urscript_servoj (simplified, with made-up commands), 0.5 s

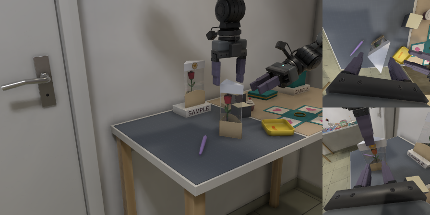R joints 34 49 -105 97 13 15 -145, 306 -58 146, 24 89 -39, 97 -26 0, 32. L joints 85 11 -127 107 -54 -15 -12, 328 57 188, 0 0 -100, -25 -97 0, 72. Torso joints 629. Base. Camera -328 713 408, 81 -50 -32, -54 -84 -5
right: servoj([0.5964, 0.8583, -1.8279, 1.6902, 0.2314, 0.2697, -2.5354])
right: rq_move(169)
left: servoj([1.4774, 0.1864, -2.2208, 1.8649, -0.9476, -0.2690, -0.2045])
left: rq_move(59)
set_torso([0.629])
set_base([0.000, 0.000, 0.0000])

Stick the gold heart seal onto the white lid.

right: servoj([0.5954, 0.8578, -1.8279, 1.6875, 0.2326, 0.2720, -2.5361])
left: servoj([1.5770, 0.1421, -2.2522, 2.1189, -1.0887, -0.6330, 0.1026])
